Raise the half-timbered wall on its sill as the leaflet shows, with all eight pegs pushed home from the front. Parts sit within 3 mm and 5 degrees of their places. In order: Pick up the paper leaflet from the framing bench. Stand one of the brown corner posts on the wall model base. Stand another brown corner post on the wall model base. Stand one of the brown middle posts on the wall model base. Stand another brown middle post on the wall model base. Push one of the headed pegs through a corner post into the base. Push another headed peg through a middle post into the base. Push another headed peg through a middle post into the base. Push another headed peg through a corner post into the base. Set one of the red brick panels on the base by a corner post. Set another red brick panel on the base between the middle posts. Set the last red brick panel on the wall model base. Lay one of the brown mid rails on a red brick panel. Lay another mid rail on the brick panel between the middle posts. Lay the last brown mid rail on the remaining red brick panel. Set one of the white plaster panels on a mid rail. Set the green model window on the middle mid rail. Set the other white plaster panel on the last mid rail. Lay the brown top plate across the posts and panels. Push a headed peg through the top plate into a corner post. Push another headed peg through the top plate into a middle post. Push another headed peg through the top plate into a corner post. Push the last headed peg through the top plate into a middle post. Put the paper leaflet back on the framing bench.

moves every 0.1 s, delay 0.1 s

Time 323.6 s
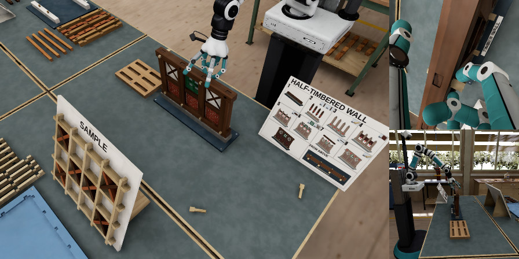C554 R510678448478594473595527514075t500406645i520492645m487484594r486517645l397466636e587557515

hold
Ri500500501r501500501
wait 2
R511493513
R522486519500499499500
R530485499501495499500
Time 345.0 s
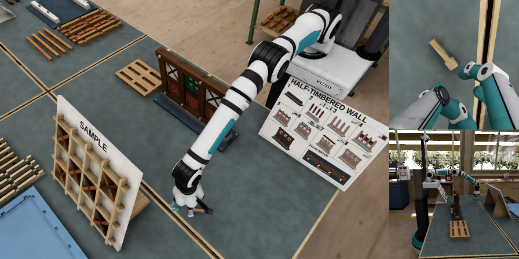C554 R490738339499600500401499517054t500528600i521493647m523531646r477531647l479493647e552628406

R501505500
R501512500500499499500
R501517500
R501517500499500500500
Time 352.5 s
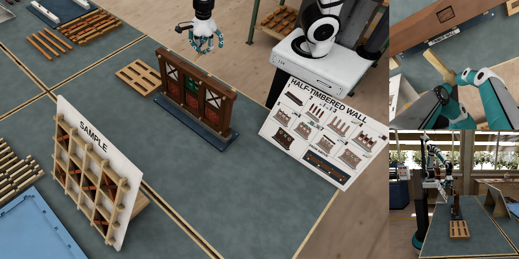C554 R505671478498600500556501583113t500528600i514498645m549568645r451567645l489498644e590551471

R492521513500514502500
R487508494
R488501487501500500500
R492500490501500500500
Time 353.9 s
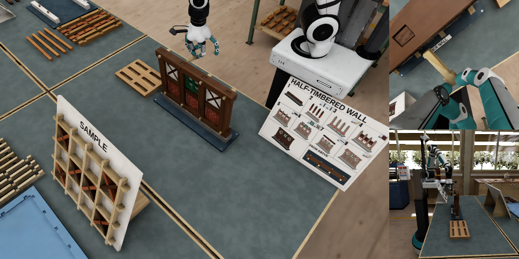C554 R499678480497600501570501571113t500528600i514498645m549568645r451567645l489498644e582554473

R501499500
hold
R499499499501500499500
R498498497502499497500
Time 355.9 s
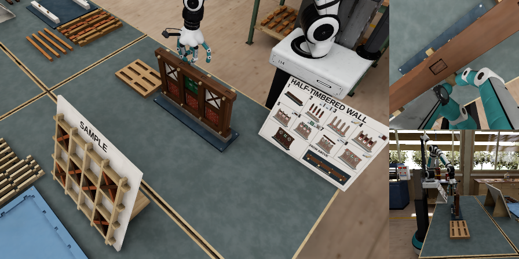C554 R490678469489599491568514572114t500528600i514498645m549568645r451567645l489498644e579555472

hold
Ri506498500m503504499r497504499l494498500
Rm507509496r493509496
Rr493509496
Ri506497500m505507497r494508497l494498500
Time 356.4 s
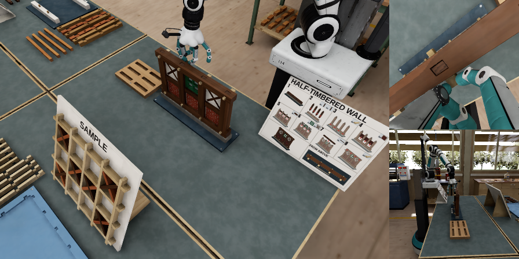C554 R490678469489599491568514572120t500528600i516497644m552571644r449571644l486497643e579555472

Ri504497501m503505498r496505498l492496502
Ri503498502m503504499r497504498l493496503
Ri501498502m503504499r497504498l497497503
Ri500499501m503504498r497504498
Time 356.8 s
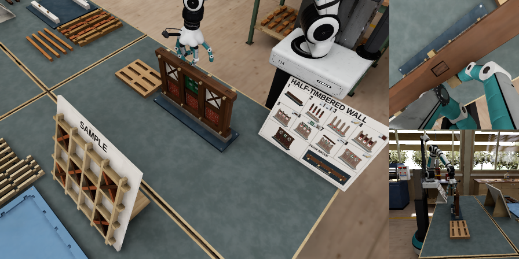C554 R490678469489599491568514572133t500528600i522494645m557579640r442579640l479494644e579555472

Rm503504498r498503499l502498502
Rt500500499m503504498r498503499
Rt500500498r498503499l503498501
Rm502503498r498503498l502499499
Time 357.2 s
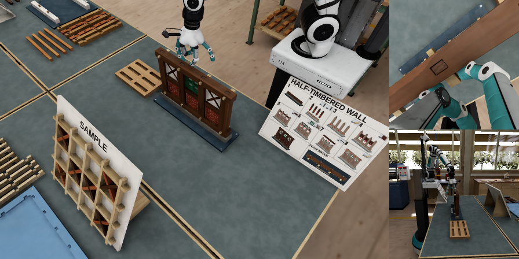C554 R490678469489599491568514572141t500528600i522493646m561584638r439583638l478493647e579555472

R502498502m502503499r498503498l501500498
R512492511t500500501l497500499
R524485520t500500502m501501499l494500499
R534479517l497501500
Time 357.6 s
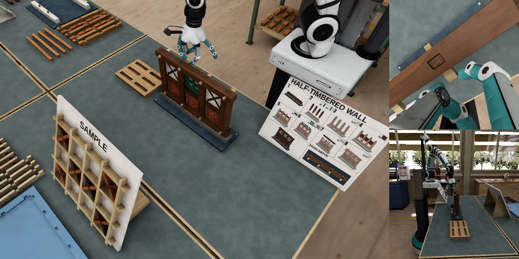C554 R493676472489599491568514572147t500528599i522493646m564588636r437587636l479492646e581554472

R539477509t500500498l500501501
R531481503l502500501
R520488500
R509495500t500500501
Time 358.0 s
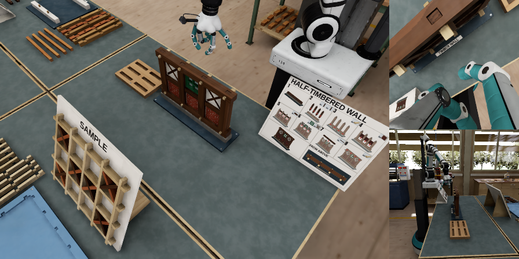C554 R507667476488599491568515572147t500528597i522493646m564588636r436587636l478493647e598550472

hold
Rt500500502
hold
Rt500496507i505498499m496495504r504495504l495498499
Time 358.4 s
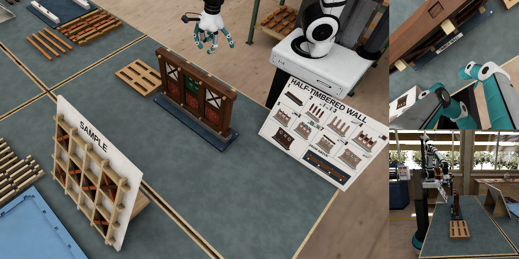C554 R509667476489599491568514572147t500528599i522493646m564588636r436587636l478493647e601550472

Rt500491520i506498500m493490507r507490507l494498500
Rt500489522i512496504m493490507r507490507l488496504
Rt500492508i512496504m493490506r507490506l488496504
Rt500493504i512496503m492490505r508490505l488496503
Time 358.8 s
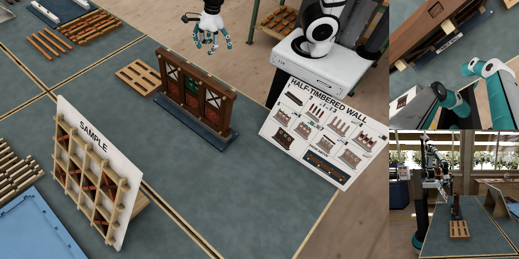C554 R509667476489599491568514572126t500518619i530490648m558579642r443578643l470490648e600550472

Rt500492504i512496502m492490505r508490505l488496502
Rt500491507i512496502m492490504r508490504l488496502
Rt500490508i512496501m492489504r508489504l488496501
Rt500491506i512496501m493489503r508489503l487496501
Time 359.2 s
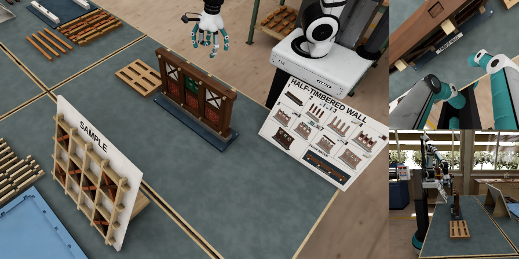C554 R509667476489599491568514572100t500509624i545485651m548567648r452567648l456485651e600550472

Rt500492503i513496500m492489502r508489502l487496500
Rt500492503i513496500m492489502r508489502l487496500
Rt500490506i513496499m492489501r508489501l487496499
Rt500480515i513496498m492489501r508489501l487496498
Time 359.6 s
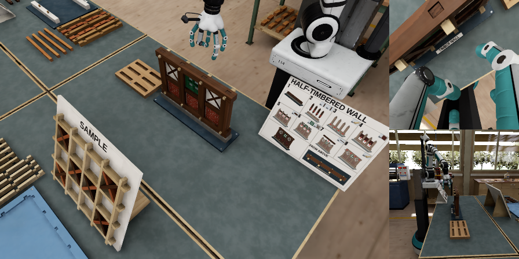C554 R509667476489599491568514572073t500498629i560481651m539554651r462553651l440480652e600550472

Rt500480513i513496498m492489500r508489500l487496498
Rt500480511i512496497m492489500r507489500l487496497 B498494500
Rt500486505i512496497m492489499r507489499l488496497 B495484500
Ri512496496m492490499r507489499l488496496 B492472501
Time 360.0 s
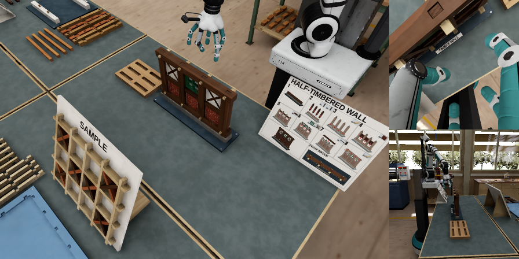C554 R508667477489599492568514572068t500475645i574476649m530541651r471540651l425476649e600550473

R498500504i512496496m493490498r508490498l488496495 B489463501
Ri512496495m493490497r508490497l488496495 B487456501
Ri512496495m493490497r506492497l488496494 B486452501
Ri512496494r505494497l488496494 B486451502
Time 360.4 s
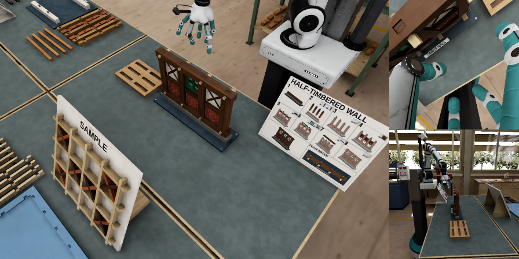C554 R499667492489599491568514572051t500469646i589471644m521529648r480528649l411471644e592550486

Ri511496493r503496498l489496493 B486453501
Ri511496493l489496493 B487458501
Ri511496492l489497492 B489465501
Ri510497492l490497492 B492473501
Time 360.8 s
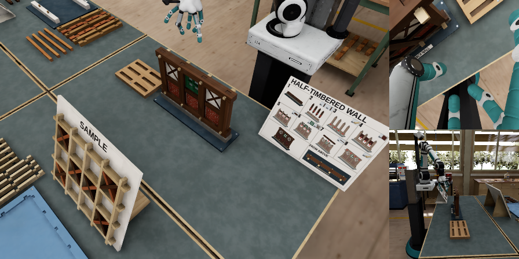C554 R488667510489599491568514572043t500469646i603466636m517524647r483523647l397466636e581550504

Ri507498494l493498494 B496484500
hold
hold
hold
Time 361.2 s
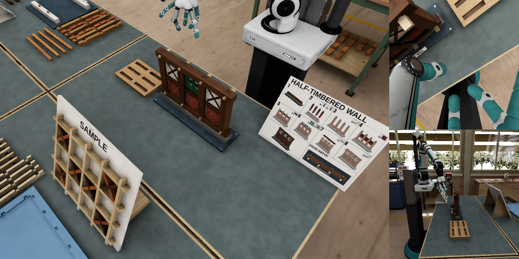C554 R485667515489599491568514572043t500469646i610464630m517524647r483523647l390464630e577550511

hold
hold
hold
hold
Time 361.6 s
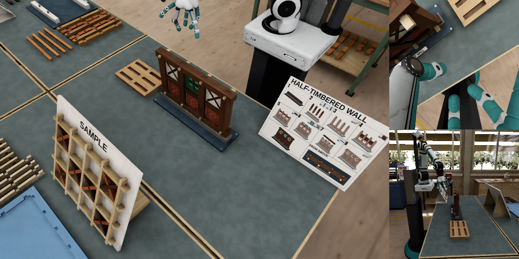C554 R485667514489599491568514572043t500469646i610464630m517524647r483523647l390464630e577550511

hold
R506504485501494499500t500502500i503499499m499499499l497499499
R512509469502488499500t500502499m498497498r501498499
R517511455503482499500t500507497i499500501m495494497r504494497l501500501
R520510447503478499500t500499500i499500501m500501500r499500500l501500501
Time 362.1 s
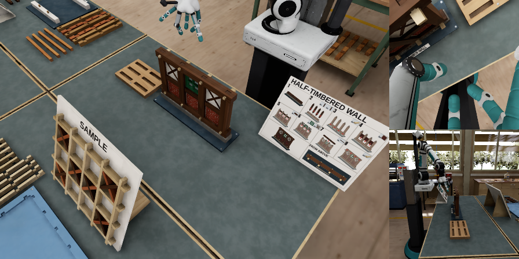C554 R488669508491599492561512578041t500471646i614463628m516523646r484523646l386463628e577550510

R522507444503476500500t500504499i499500501m499498499r502498499l501500501
R523503444503475501500t500507498i498501501m497495498r504495498l502501501
R525500445503474502500t500512495i494502505m494492496r506492496l506502505
R527498446503473502500t500496502i502499498m502503502r498503502l498499498
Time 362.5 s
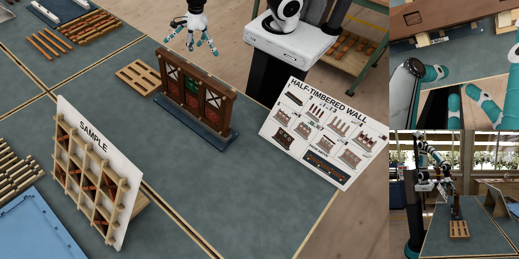C554 R497672484493600495530507595032t500476644i610464631m514519645r486519645l390464631e580549508

R531498448503472502500
R535498450503472502500
R539499454503472501500
R542500457503472501500i501500499l499500499
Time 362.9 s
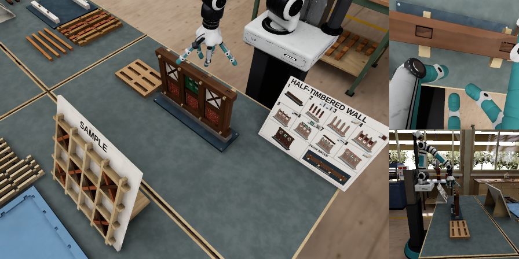C554 R510672461491600499489500599037t500473646i612463630m515521646r485521646l388463630e584549507

R546501461504471501500m501501500r499501500
R549501465504471501500
R551502469504471501500
R554502473504470502500
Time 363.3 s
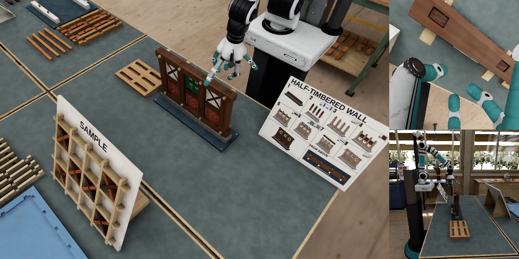C554 R529672443488599501448493585040t500472646i612463629m516523647r484522647l388463629e586549507

R556503477504470502500
R557503481504470502500
R558503484504470502500
R559502487504470502500
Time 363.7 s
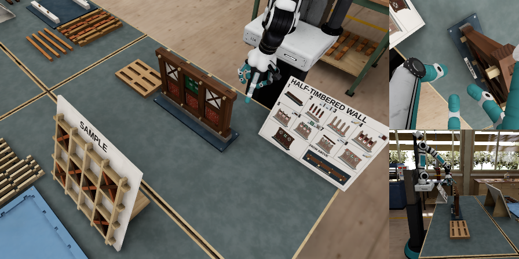C554 R554674432483598502417484553040t500472646i613463629m517523647r483523647l387463629e587549507

R560502489504470502500
R560501491503470503500
R560500493502470503500
R560500495501471503500
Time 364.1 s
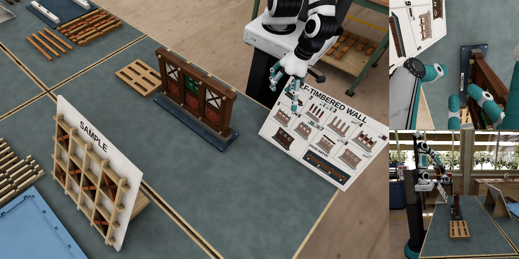C554 R580675426476597499403477510040t500472646i613463629m517523647r483523647l387463629e588549505

R560500496500471503500
R558500496500473502500
R539500498500482501500
R515500500
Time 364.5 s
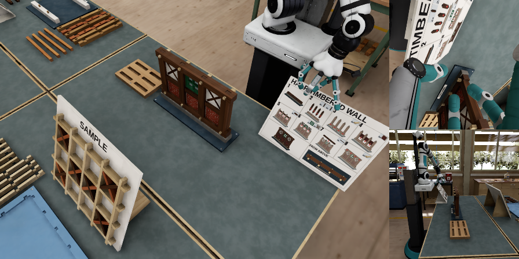C554 R606675423473596489410471468040t500472646i613463629m517523647r483523647l387463629e592549502

hold
hold
hold
hold
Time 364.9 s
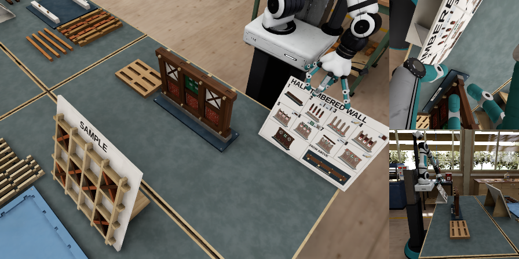C554 R610675423474596488412471463040t500472646i613463629m517523647r483523647l387463629e592549501

hold
hold
R498499501
hold
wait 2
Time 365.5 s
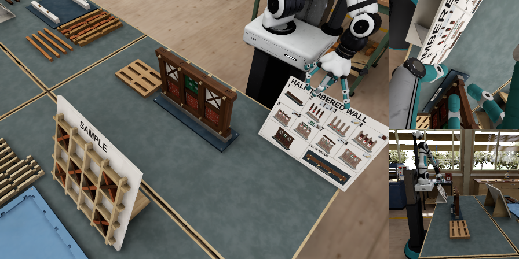C554 R609675423474596488412471463040t500472646i613463629m517523647r483523647l387463629e592549501

hold
R500499501500499500500
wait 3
R501500500499500500500
R508502497498497500500
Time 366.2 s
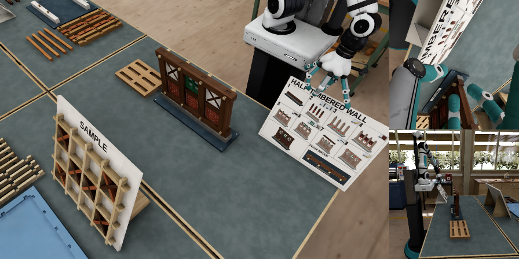C554 R610675423474596487412471462040t500472646i613463629m517523647r483523647l387463629e592549501

R518502497498493500500
R528500498500488501500
R534500501501486502500
R533500502501487501500
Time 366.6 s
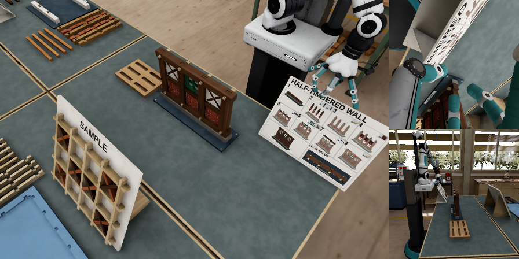C554 R617676421475595483417470454040t500472646i613463629m517523647r483523647l387463629e594550499

R525500503500490501500
R513499502500494500500
hold
hold
